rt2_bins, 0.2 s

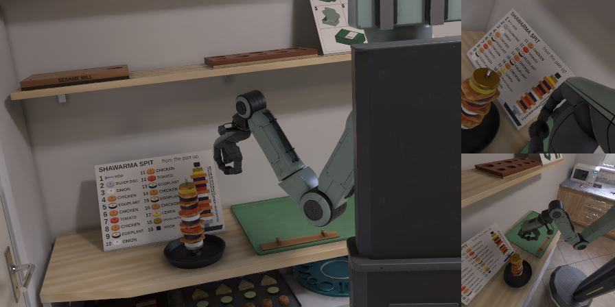R 408 436 1136, 0 -1 -100, 78 63 0, 12, tips 22 34 129, 24 77 131, 8 54 76, -14 52 67. Base. Camera -1034 226 1617, 95 13 -28, 11 -99 -9

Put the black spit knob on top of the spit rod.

0 119 153 138 128 126 155 255 128 128 128 128 128 128 128 128 128 128 128 128 128 128 128
